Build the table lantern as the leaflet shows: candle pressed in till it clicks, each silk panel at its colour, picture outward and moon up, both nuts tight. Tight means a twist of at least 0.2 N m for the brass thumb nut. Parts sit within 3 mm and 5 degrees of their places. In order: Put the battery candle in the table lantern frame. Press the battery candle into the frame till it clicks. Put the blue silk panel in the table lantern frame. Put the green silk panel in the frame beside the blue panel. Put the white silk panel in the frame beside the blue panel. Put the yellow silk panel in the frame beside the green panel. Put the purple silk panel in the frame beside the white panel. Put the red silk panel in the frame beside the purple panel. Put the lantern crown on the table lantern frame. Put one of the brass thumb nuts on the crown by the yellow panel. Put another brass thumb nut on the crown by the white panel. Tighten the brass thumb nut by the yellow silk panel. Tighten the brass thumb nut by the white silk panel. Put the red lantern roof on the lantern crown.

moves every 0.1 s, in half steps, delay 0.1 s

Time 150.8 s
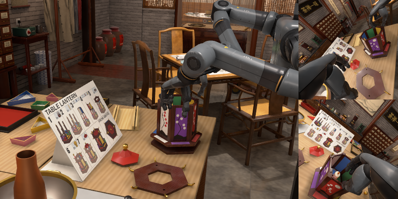C519 R550606600493600501409493540036t517521623i526574625m506574624r487541563e593527677 L524606513500600500562500422066t517495623i527412625m506412624r487460567e622568467

R481436628501486497500e600460616 L500634504501500502500e507540512
R487438632499486498500e616466607 L501632502
R493440629499486498500r500500501e628474593 L501632497
R497436628501486497500e633480575 L499624498
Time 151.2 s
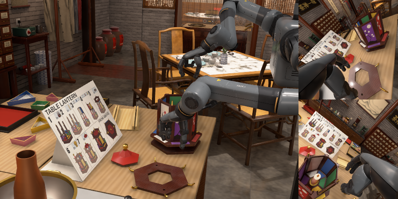C519 R547593627494600500405494530040t517518623i526575625m506575624r487541566e617519700 L524635514501600500562500421066t517495623i527412625m506412624r487460567e622578470

R502436626501486497500e635486559 L499594498
R508438625501486497500e629494542 L499560498
R516446626501486497500e626500530 L500530500
R522458626500486496500
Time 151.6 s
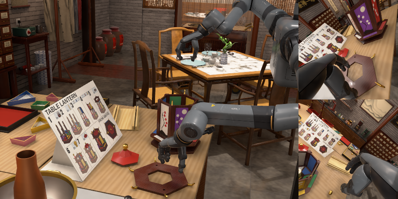C519 R548580654495600500402496520041t517518623i526575625m506575624r487541567e645518711 L524654514500600500562500421066t517495623i527412625m506412624r487460567e621584473

R527476623500486496500
R530490620501486497500
R536498619501486497500
R543500619501486497500
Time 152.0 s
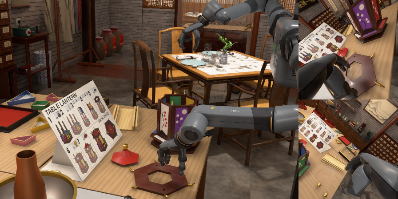C519 R554575681497600499400498509041t517518623i526575625m506575624r487541567e666522712 L524654514500600500562500421066t517495623i527412625m506412624r487460567e621584473

R552498619501486497500
R557500617501484497500
R562500613503484497500e555518485
R561500605503486497500e545520487
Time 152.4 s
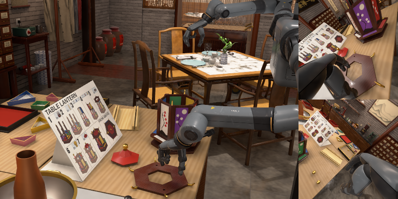C519 R565575706499600499400499498041t517518623i526575625m506575624r487541567e681525709 L524654514500600500562500422066t517495623i527412625m506412624r487460567e621584473

R547498578501490497500e531516491
R533500551501494497500
R517500523
hold
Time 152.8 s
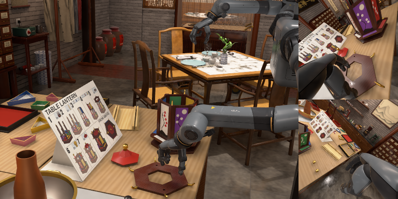C519 R575575721500600500400500492041t517518623i526575625m506575624r487541567e686528707 L524654514500600500562500422066t517495623i527412625m506412624r487460567e621584473

hold
hold
R500500500 L502516499
L503532497
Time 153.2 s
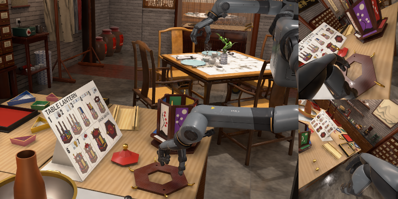C519 R574575721500600500400500492041t517518623i526575625m506575624r487541567e685528707 L524654513500600500562500422066t517495623i527412625m506412624r487460567e621584473

L505544496
L505550496497500499500
L502548499
L500540500500500500500
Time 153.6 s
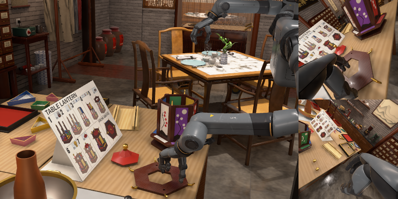C519 R575575721500600500400500492041t517518623i526575625m506575624r487541567e685528707 L525664513501600499562499421066t517495623i527412625m506412624r487460567e620588476

L500530500
L500520500
L502510499
L502504499
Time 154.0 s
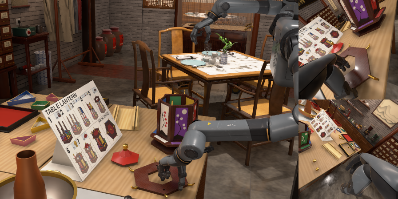C519 R574575721500600500400501492041t517518623i526575625m506575624r487541567e685528707 L525670513501600500562499421066t517495623i527412625m506412624r487460567e620591477

hold
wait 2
L500502500
L501504502
L501508502
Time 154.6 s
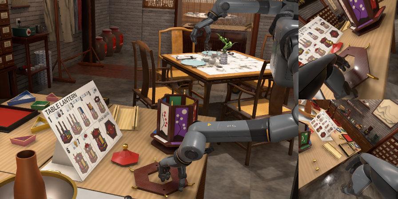C519 R575575721500600500400501492041t517518623i526575625m506575624r487541567e685528707 L525670513501600499562499421066t517495623i527412625m506412624r487460567e620591478

L500508500
L500510500
L500510500
L500508500
